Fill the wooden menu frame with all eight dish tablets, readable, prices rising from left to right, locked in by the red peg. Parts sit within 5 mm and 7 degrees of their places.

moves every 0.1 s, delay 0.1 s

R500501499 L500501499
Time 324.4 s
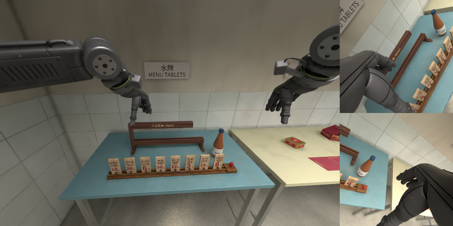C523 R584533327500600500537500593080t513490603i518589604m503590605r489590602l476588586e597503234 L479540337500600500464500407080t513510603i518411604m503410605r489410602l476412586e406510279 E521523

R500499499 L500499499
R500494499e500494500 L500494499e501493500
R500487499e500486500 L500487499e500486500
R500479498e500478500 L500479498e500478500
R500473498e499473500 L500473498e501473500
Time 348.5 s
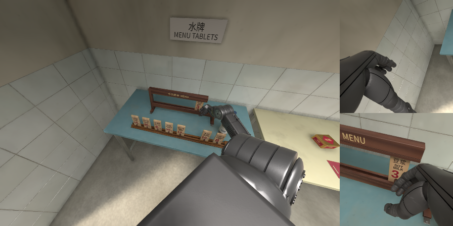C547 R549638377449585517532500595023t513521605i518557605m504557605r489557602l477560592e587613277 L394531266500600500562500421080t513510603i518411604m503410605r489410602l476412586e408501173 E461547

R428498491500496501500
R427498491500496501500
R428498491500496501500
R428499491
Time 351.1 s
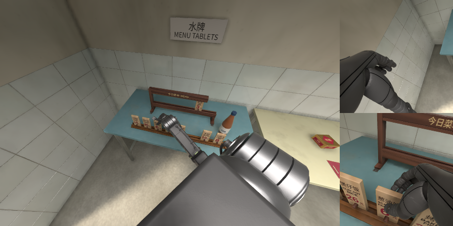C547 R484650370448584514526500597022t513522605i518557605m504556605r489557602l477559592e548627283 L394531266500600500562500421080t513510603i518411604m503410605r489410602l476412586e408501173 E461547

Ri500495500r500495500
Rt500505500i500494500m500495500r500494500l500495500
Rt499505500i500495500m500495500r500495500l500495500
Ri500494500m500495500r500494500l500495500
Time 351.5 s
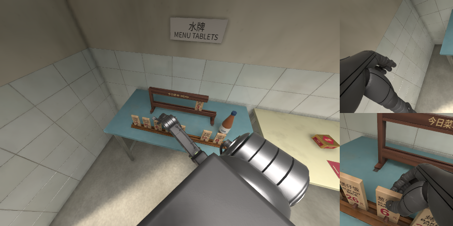C547 R484650370448584514526500597009t513528605i518550606m504550605r489549603l477552592e548627283 L394531266500600500562500421080t513510603i518411604m503410605r489410602l476412586e408501173 E461547

Rt499500500i500497500m500495500r500494500l500495500
Rt500504499i500498499m500499500l500494500
Rt501510497i499497498m500500499r500498499
Rt501516495i499495498m500500499r501497499
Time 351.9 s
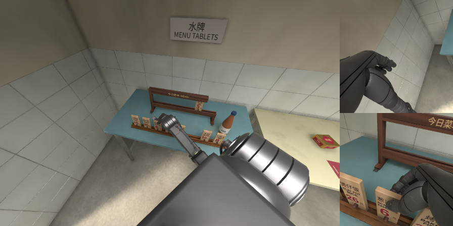C547 R484650370448584514526500597008t513527605i518548606m504548606r489546603l477547592e548627283 L394531266500600500562500421080t513510603i518411604m503410605r489410602l476412586e408501173 E461547

R501493499m500498498
R501478499i500493498l500499500
R504464503m500496498r501495498
R509456510m500497499e504493521
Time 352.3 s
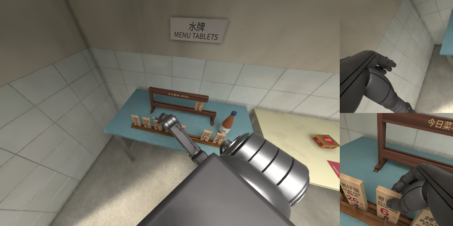C547 R484645370448584515526500597006t513529605i518548606m504548605r490546603l477544592e548627284 L394531266500600500562500421080t513510603i518411604m503410605r489410602l476412586e408501173 E461547

R519455521
R529457531
R541461535500499500500
R550464531501499501500
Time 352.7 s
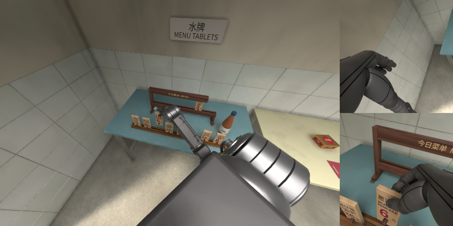C547 R492632378448584514526500597006t514529605i518548606m504548605r490545603l477544592e552623293 L394531266500600500562500421080t513510603i518411604m503410605r489410602l476412586e408501173 E461547

R558467522502498501500
R564470510
R568474502502499500500e555482498
R569478497e561478493
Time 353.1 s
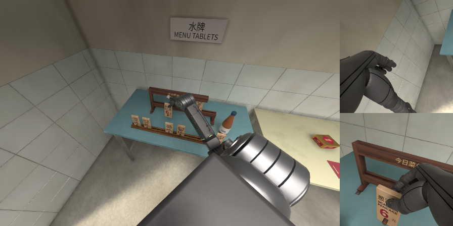C547 R508623384447583515525499597006t514529605i518548606m504548605r490545603l477544592e565619296 L395531266500600500562500421080t513510603i518411604m503410605r489410602l476412586e408501173 E461547

R570482495501499499500e559477487
R570485494501499500500
R571489493501499500500
R571493493501499500500
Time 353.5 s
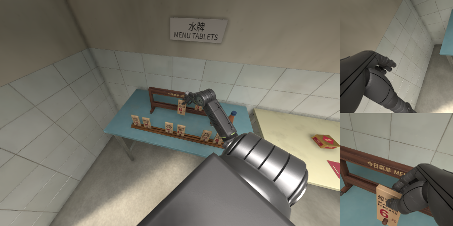C547 R530617382447583515524498597006t514529605i518548606m504548605r490545603l477544592e582613291 L394531266500600500562500421080t513510603i518411604m503410605r489410602l476412586e408501173 E461547

R572497494501499499500
R573502494502499499500
R572507494t499513495m500499499r500498499
R569512495502499500500
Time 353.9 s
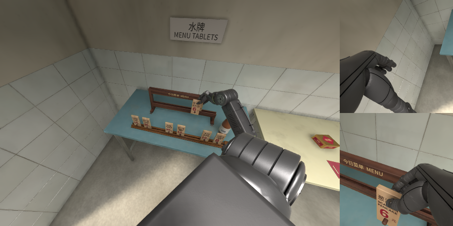C547 R553616380447583516522496597006t514529605i518548606m504548605r490545603l477544592e590609282 L394531266500600500562500421080t513510603i518411604m503410605r489410602l476412586e408501173 E461547

R563516502
R555519514501499500500
R543521528
R531521541
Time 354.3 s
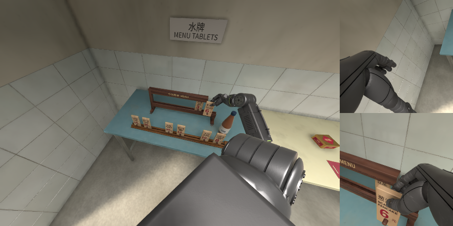C547 R573621382446583516521495598006t514530604i518549606m504548605r489546603l477544592e593607281 L394531266500600500562500421080t513510603i518411604m503410605r489410602l476412586e408501173 E461547

R521520546501500499500
R513517544
R507512533
R503506520t498512496m500498500
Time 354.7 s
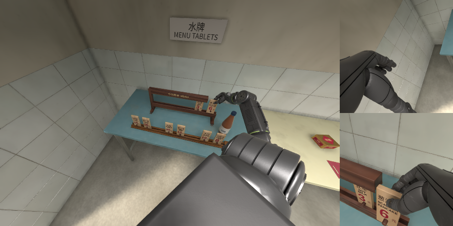C547 R580627395446583516520495598006t514530604i518549606m504548605r489546603l477544592e591603293 L394531266500600500562500421080t513510603i518411604m503410605r489410602l476412586e408501173 E461547

R501503508
hold
hold
hold
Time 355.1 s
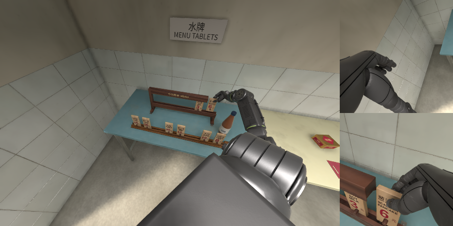C547 R581628399447583516521494598006t513529605i518548606m504548605r489546603l477544592e591603296 L394531266500600500562500421080t513510603i518411604m503410605r489410602l476412586e408501173 E461547

hold
hold
R499500499
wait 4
R499502498501499500500
R498504497502499500500
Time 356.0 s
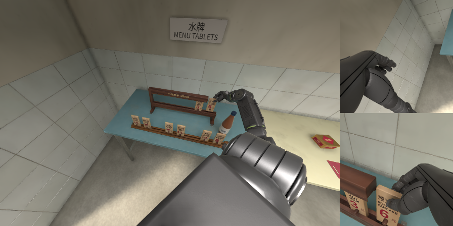C547 R580628399447583516521494598006t513529605i518548606m504548605r489546603l477544592e591603296 L394531266500600500562500421080t513510603i518411604m503410605r489410602l476412586e408501173 E461547

R497506496503498499500
R497506497
R497505498
R498505499
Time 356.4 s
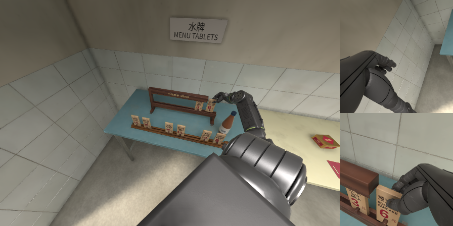C547 R579630398447583517519491598006t513529605i518548606m504548605r489546603l477544592e590604294 L394531266500600500562500421080t513510603i518411604m503410605r489410602l476412586e408501173 E461547

R498506500
R499507500
R499508500
R499508499
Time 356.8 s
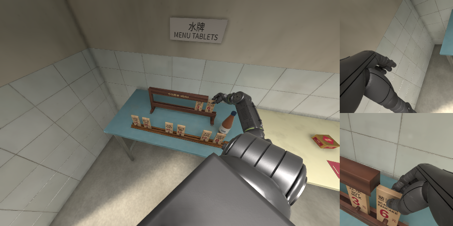C547 R579632399447583517519491598006t513529605i518548606m504548605r489546603l477544592e589605294 L394531266500600500562500421080t513510603i518411604m503410605r489410602l476412586e408501173 E461547

R498507500
R496504500
R494502501
R493500501
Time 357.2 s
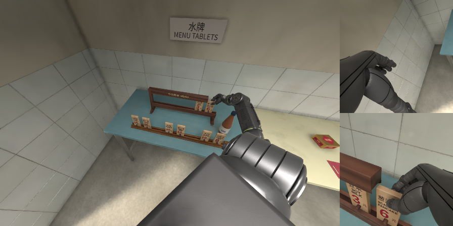C547 R578633399447583517519491598006t513529605i518548606m504548605r489546603l477544592e589605295 L394531266500600500562500421080t513510603i518411604m503410605r489410602l476412586e408501173 E461547

R493500502
R493500502
hold
hold
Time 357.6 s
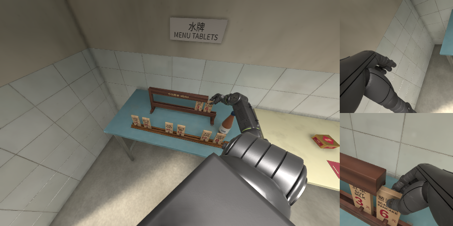C547 R576633400447583517519491598006t513529605i518548606m504548605r489546603l477544592e588606295 L394531266500600500562500421080t513510603i518411604m503410605r489410602l476412586e408501173 E461547

hold
hold
R498500499t498509498i500494498m500499500
R497500500t499503499i500498499r500499500
R497501500t500499500i500501500m500501500r500501500l500501500
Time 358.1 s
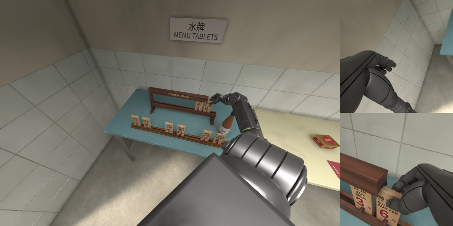C547 R575633400447583517519491598006t513529605i518548606m504548606r489546603l477544592e588606295 L394531266500600500562500421080t513510603i518411604m503410605r489410602l476412586e408501173 E461547

R498501500i500502500m500502500r500502500l500502500
R500501499t500499500i500502500m500503500r500502500l500503500
R503502497t500498500i500503500m500503500r500503500l500503500
R510506495498505497500t500495500i500506500m500506500r500507500l499507500
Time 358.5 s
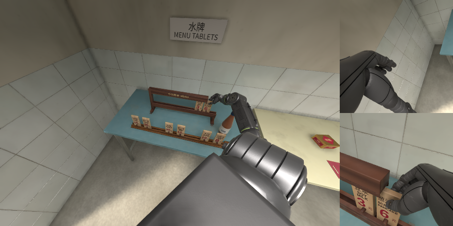C547 R575634400447583517519491598010t513527605i518551606m503550606r489548603l477546592e588606295 L394531266500600500562500421080t513510603i518411604m503410605r489410602l476412586e408501173 E461547

R517512493495510494500t500494500i500507500m500506500r500508499l500512500
R520515492493514490500i500505500m500505500r500508499
R520515492491516489500
R516513493491517488500l500503500
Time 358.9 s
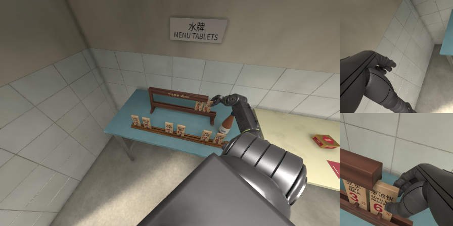C547 R580638398457588518530496595023t513522605i518557606m503557606r489557602l477558592e589606293 L394531266500600500562500421080t513510603i518411604m503410605r489410602l476412586e408501173 E461547

R512511493491518488500l500501500
R507512493491518487500
R502515492492518488500
R497520491494514491500
